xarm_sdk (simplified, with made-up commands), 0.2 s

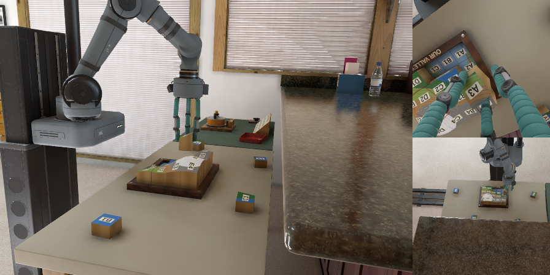R 430 77 113, -1 -1 -100, -21 98 0, 51. Base. Camera 726 -951 361, -21 95 -23, 97 22 4
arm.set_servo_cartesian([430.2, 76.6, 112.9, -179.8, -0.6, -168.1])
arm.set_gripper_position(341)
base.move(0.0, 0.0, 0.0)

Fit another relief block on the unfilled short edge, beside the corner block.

arm.set_servo_cartesian([434.8, 73.8, 87.8, -179.8, -0.1, -178.7])
arm.set_gripper_position(82)
